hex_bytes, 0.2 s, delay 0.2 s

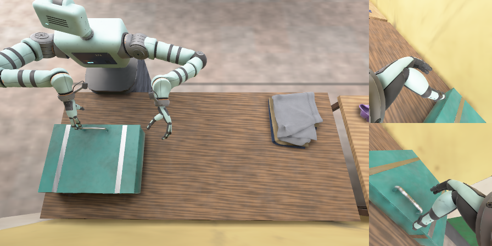R -500 879 334, 0 100 -7, 5 -7 -100, 81, tips 13 -10 103, 18 88 105, 4 90 105. L -130 823 246, -58 35 -74, -82 -24 52, 63, tips 13 -2 105, 18 -77 105, 3 -78 105. Base. Camera 1135, -1 94 33, 100 1 0

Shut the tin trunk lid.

75E78D77C7C28067AF00080080080080080080080080080080080080080080080036A800800800800800800800800800800800800
